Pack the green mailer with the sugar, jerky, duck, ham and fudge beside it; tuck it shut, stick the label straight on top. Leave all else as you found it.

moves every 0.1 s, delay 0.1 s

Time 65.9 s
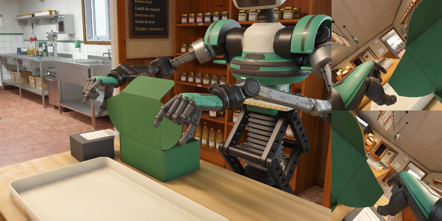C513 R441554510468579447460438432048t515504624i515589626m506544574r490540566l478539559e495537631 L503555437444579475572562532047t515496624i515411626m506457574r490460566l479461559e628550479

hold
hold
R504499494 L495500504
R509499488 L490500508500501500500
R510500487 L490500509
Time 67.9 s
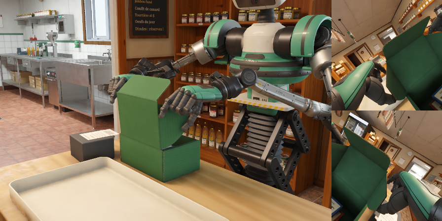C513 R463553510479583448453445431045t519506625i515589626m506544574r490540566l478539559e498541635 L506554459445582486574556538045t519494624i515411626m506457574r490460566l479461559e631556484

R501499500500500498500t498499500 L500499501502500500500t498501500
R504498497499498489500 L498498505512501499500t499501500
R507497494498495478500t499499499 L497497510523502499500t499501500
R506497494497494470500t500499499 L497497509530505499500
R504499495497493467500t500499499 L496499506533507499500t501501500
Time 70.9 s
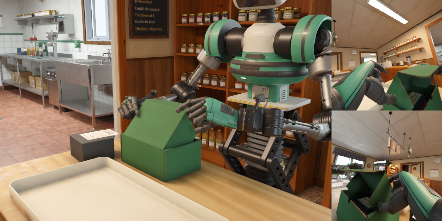C513 R480567513539547421469426441038t517514625i515589625m506544571r490541564l479540557e520566628 L518552469425554538565573524048t515496625i515410625m506457574r490460565l479461559e636568498

Rm500500501r500499501l500499501 L500460519486482489500r500500501e530473470
L498468521489484491500
L496474520491484491500
L491479521491481491500
L486483525490477490500e455515516
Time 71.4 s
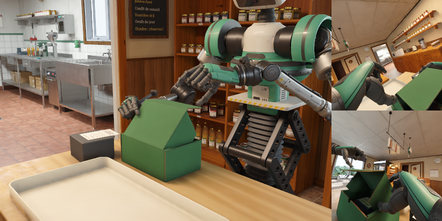C513 R480567513539547421469426441038t517514625i515590625m506544572r490540565l479539558e520566628 L516537478431572503570566529049t515497625i515409625m506457574r490460566l478461559e637563492

L482488531490473490500e443512519
Rm500500501 L477493536491470490500e432507525
L476499538492471490500e433497522
L479507530494477492500e451489511
L485512518496485495500e473489502
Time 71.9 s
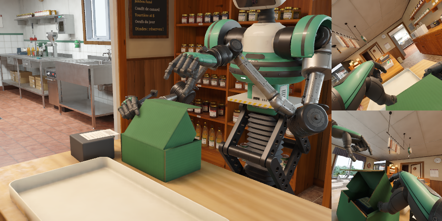C513 R480567513539546421469425441038t517514625i515590625m506544573r490540565l479539558e520566628 L506535494452580464561560552049t515497625i515409625m506457574r490460566l478461559e608564501

L493510506498493497500e489494499
hold
hold
L500500500
R500500500500500500500
hold
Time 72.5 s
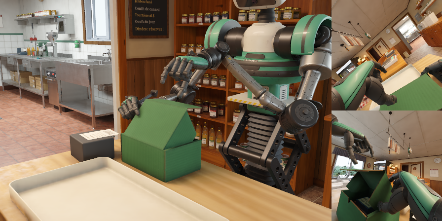C513 R480567513539546421469426441038t517514625i515590625m506544573r490540565l479539558e520566628 L505538496457581460560559555049t515497625i515409625m506457574r490460566l478461559e605563501

hold
hold
R500500500500500500500
hold
hold
hold
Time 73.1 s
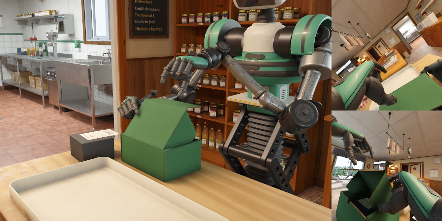C513 R480567513539546420468425442040t517512625i515590625m506544573r490540565l479539558e520566628 L505538496457581460560559555049t515497625i515409625m506457574r490460566l478461559e605563501

R501502501501500501500 L502506503i500502500
R501504501t498495500i500499500 L505513505t500494500i500508500
R501505501501499501500t498493500i500501500r500500501l500500501 L507517506t500490500i500512500
R501504500t498490500i500501500m500500501 L506518506500501500500t500490500i500505500
Rt497488500 L502518503t500497500i500505500
R501503500501500500500t497486499 L498519499t500498500
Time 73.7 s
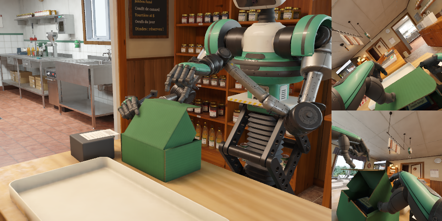C513 R480567513539547421469425441039t518513625i515592625m506544574r490540565l479539559e520566628 L507545498456581460560559554034t515487625i515419625m506457574r490460566l478461559e611566503

Rt496484499 L496520496t500502500i500502500
Rt496482498 L495519496t500496499i500506499m500500498r500500499l501500499
Rt495480498 L493517495500500501500t500493499i501509499m500500497r500500497l501500497
Rt495479497 L493517494498500503500t501492499i501509499m500500497
Rt495478497 L498518498494500507500t500502501i500498501m500500502r500500501l500500501
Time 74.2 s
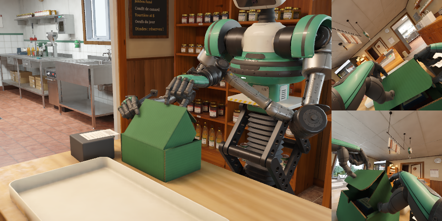C513 R480567513539547421469425441041t516511625i515591625m506544574r490540566l479539559e520566628 L505554496455580460560560554028t515483624i515424625m506457572r490460564l479461558e614568503

Rt496476496 L503520503490499511500i499496501l500500502e524506500
Rt497475496 L506520506488499513500i500495501
Rt497474495 L507520506488500514500t500503500i500498500l500500501
Rt498473495 L507520506490501512500
L505518506492500510500
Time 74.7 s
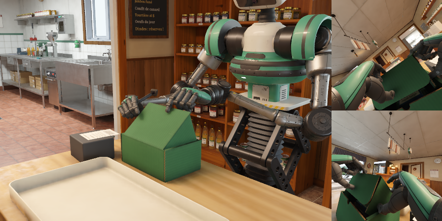C513 R480566513539546420469425441045t517508625i515591625m506544574r490540566l479539559e519566628 L507562498442562447546579542032t515485625i515419626m506457575r490460566l479461559e626571505

Rt496475494 L502512504495500506500t500499500i500501500
Rt496478494 L500505502t500493499i500506499m500500498r500500499l500500499
Rt496481495 L499501500t501489499i501510499m500500497r500500497l501500497
Rt497484496 Lm500500497
Rt498485497 Lm500500497r500500497l501499497
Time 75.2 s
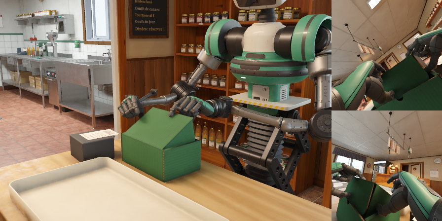C513 R480566513539547421469425441046t519507624i515591625m506544574r490540566l479539559e519566628 L508566499437555444540584537029t515482624i515419625m506457572r490460564l479461558e628571505

Rt499485497 Lm500500497r500500497l501499497
Rt500484497 Lt501497500i501506500m500500497
R499503504t496492500i500495500 L499500500501500498500r500500498
R492494513t495501501i500489500 L500500501506501492500t500501500i500504500m500500501r500500501l500500501
R485488525500503502500t495506502i500487500 L501500501511502486500t500505500i500501500m500500504r500500502l500500503
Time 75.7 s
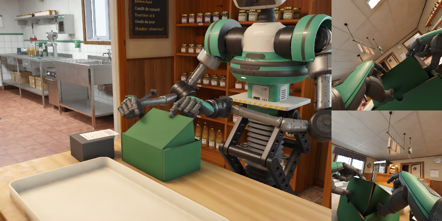C513 R479567513539547421469426441043t520508623i515589625m506544574r490540566l479539559e519566629 L508566499439557445542582538027t515480624i515420626m506457569r490460561l479460554e628571505

R483491535499510508500t496508501i500487500 L502501502514502483500t499507500i499499500m500500506e492498497
R488502536499518513500t499509500i500489500 L503503503514502483500i500499500m500500504r500500502l500500503
R488516528499525518500t500508500i500495500 L505507504514501483500r500500502
R484524518501530522500t500509500i500496500 L506511505513501484500r500500502l500500502
R481530511503531523500t500501500i500496500e546521497 L505516504511500487500r500500502
